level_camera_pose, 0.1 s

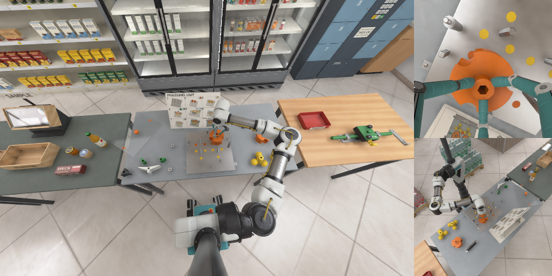R 72 892 527, -4 100 0, -100 -4 -6, 27, tips 0 -20 198, 17 10 199, -17 11 199. Base. Camera 1015, 0 88 48, 100 0 0
R518723382496600500400496494027t500500500i500500500m500500500 B500500500

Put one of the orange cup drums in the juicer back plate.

R518730382496600500400496494012t500517494i475486489m526487490
